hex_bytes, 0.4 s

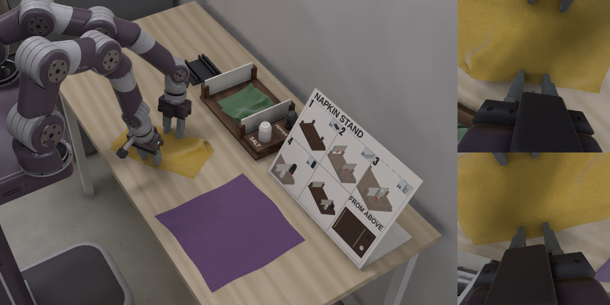R -238 1387 1319, 9 98 16, 88 0 -47, 38. L -177 1388 1437, -9 98 -18, -88 0 47, 37. Base. Camera 1404, 0 72 70, 100 0 0

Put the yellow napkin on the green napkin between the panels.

7FB80882B80080080099980480581A8008008009A4800800800
